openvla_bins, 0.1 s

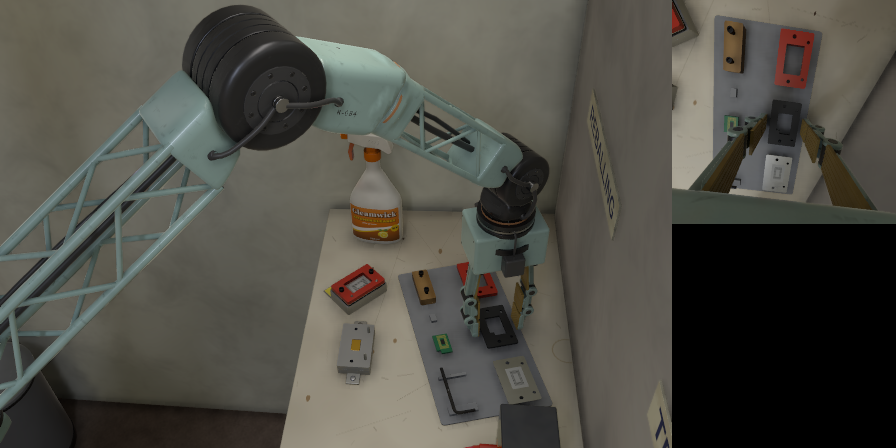R 286 169 1301, 9 74 67, 99 -16 5, 68. Camera 1059, -9 -73 -67

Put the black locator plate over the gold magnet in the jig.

129 128 129 128 128 128 75
